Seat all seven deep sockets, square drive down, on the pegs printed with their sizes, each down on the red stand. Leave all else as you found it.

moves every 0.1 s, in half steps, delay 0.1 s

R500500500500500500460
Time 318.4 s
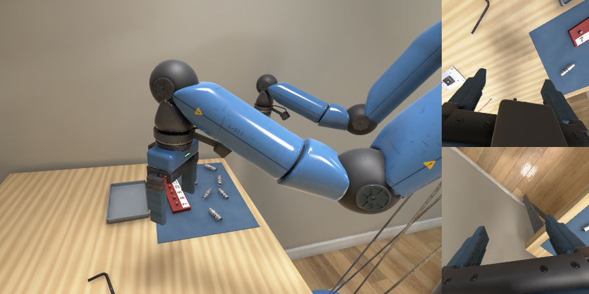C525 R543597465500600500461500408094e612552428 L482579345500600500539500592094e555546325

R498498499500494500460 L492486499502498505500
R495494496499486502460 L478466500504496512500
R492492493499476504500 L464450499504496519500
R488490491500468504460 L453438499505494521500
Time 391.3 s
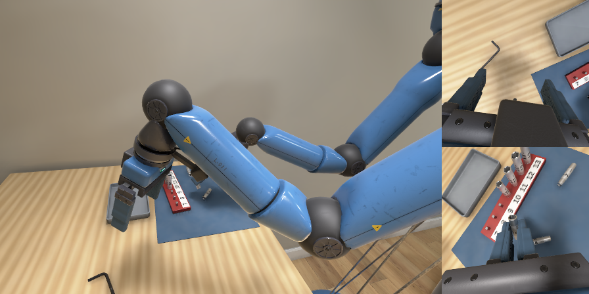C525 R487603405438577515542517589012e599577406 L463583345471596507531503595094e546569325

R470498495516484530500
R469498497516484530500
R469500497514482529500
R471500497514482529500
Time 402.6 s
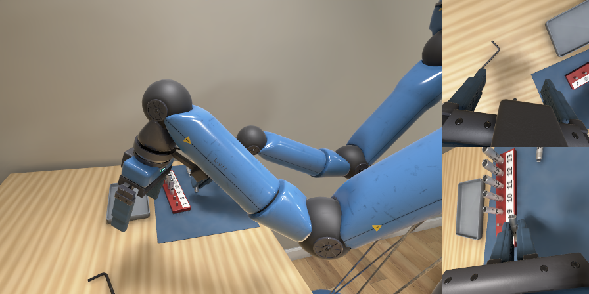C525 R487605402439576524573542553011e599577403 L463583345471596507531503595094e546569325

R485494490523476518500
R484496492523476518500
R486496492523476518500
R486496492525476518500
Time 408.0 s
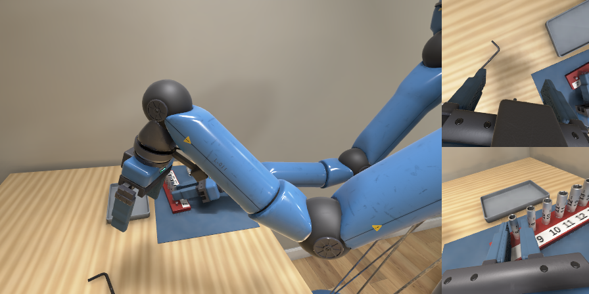C525 R472610397406534498497500600019e606581407 L463583345471596507531503595094e546569325

hold
hold
R519488505499504497500
R537476510495510496503
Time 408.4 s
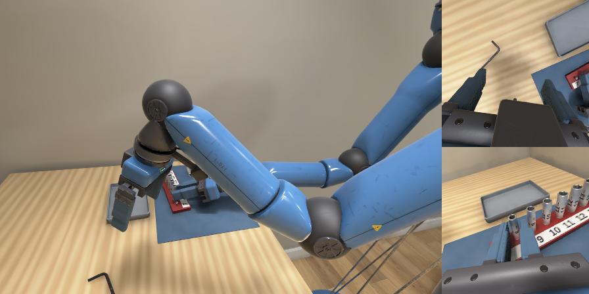C525 R473610397406534498498500600019e606581407 L463583345471596507531503595094e546569325

R540476518491520490500
R533480526488528487500
R522486532488532487500
R516492536487534484500
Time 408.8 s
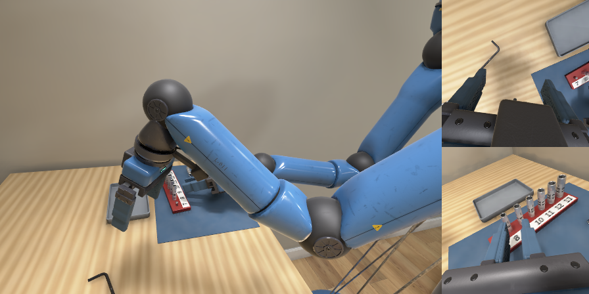C525 R481605401410541510514507599022e613584407 L463583345471596507531503595094e546569325

R512492541487534484500
R508494546487532484500
R505498549486532486500
R502502550489532485500
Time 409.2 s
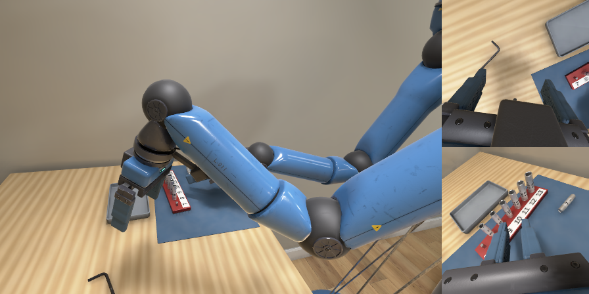C525 R483604411420553526539514591022e610583406 L463583345471596507531503595094e546569325

R499504551489532485500
R497504552487532484500
R493506551487532484500
R492508548487532484500
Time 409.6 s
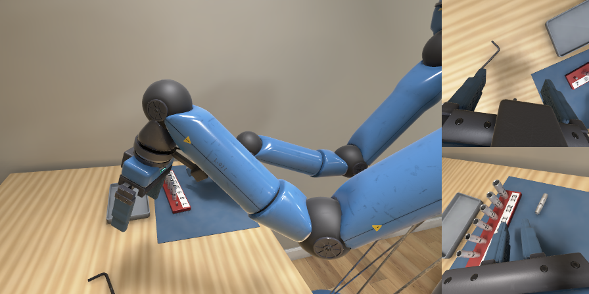C525 R482605422435565539562516577022e601579407 L463583345471596507531503595094e546569325

R493508546487532484500
R493508546487532484500
R493508540487532484500
R493508536489532485500
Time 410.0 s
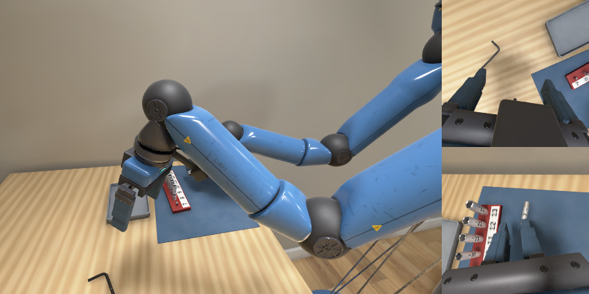C525 R481607433453576545580515558022e589571409 L463583345471596507531503595094e546569325

R493508529488532487500
R492508525486530486500
R495506518488526487500
R498504510491520490500
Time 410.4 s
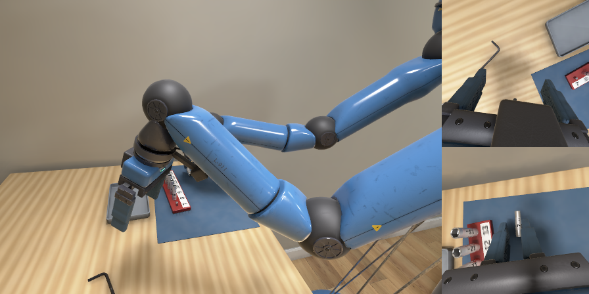C525 R479609439473584546593510536022e576560411 L463583345471596507531503595094e546569325

R500502504
hold
R500500500500500500500
hold
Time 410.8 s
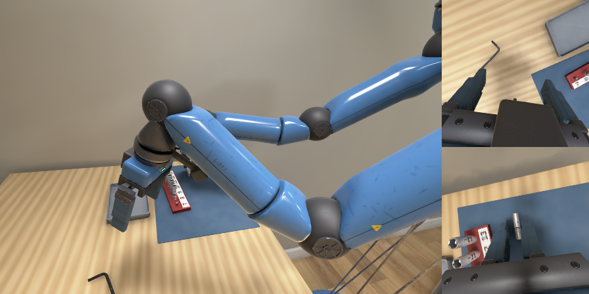C525 R479610440479587545595508530022e571553412 L463583345471596507531503595094e546569325

hold
R500510500493500497500
R500524500487500495500
R499530502486498497500
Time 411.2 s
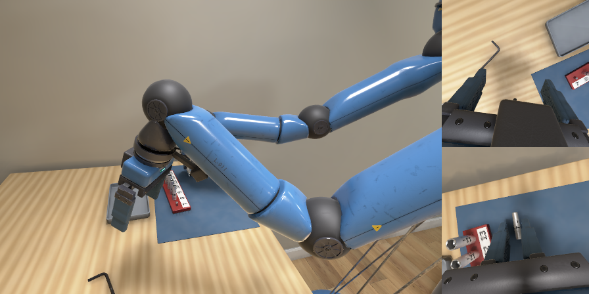C525 R479612440480588542595507530022e570552413 L463583345471596507531503595094e546569325

R500530500490498498500
R500518500
R500504500498500499500
hold
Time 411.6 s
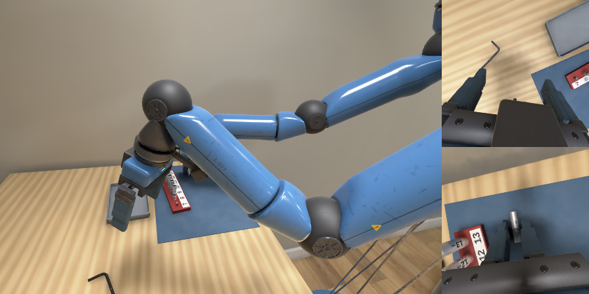C525 R479617440481591537595508530022e568549415 L463583345471596507531503595094e546569325

R500498500500500500478
hold
hold
hold
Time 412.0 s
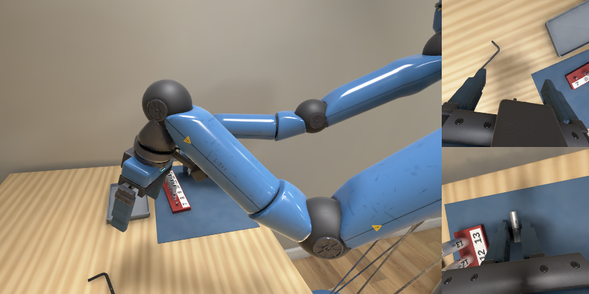C525 R478617440481591537595508530021e568549415 L463583345471596507531503595094e546569325

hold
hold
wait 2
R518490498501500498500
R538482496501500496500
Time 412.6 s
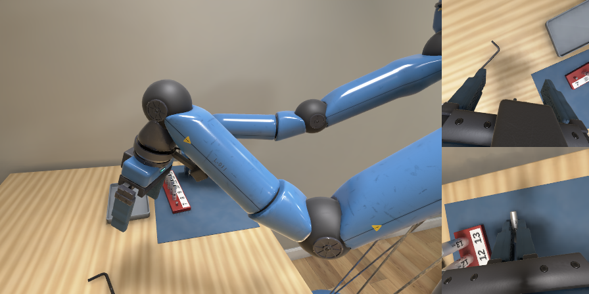C525 R479617440481591537595507530011e568549415 L463583345471596507531503595094e546569325

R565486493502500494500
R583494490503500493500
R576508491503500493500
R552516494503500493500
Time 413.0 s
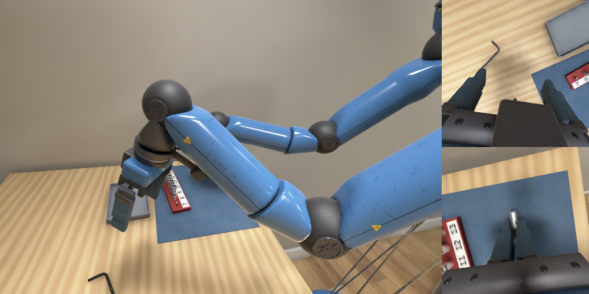C525 R493615438485591538595503530011e580564413 L463583345471596507531503595094e546569325

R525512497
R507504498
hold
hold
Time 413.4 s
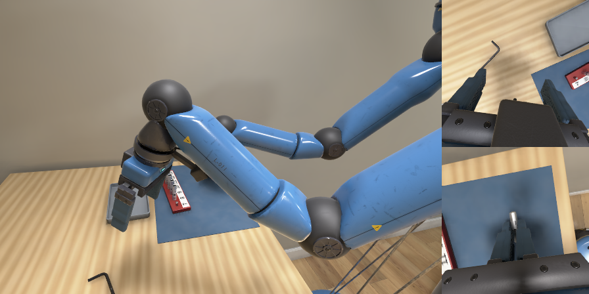C525 R498616438487591539595500530011e585568413 L463583345471596507531503595094e546569325

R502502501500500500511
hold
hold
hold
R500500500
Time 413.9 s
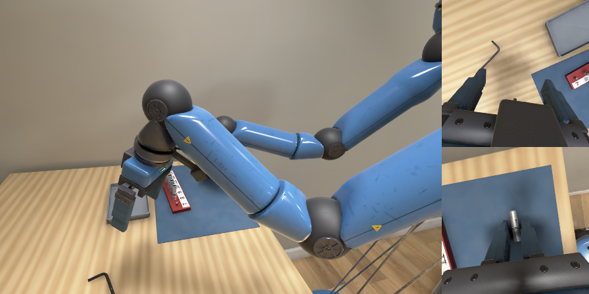C525 R498617438487591539595500530022e586568413 L463583345471596507531503595094e546569325

hold
hold
R501494498493500497504
R501492498483500493500
R500488500473500492500
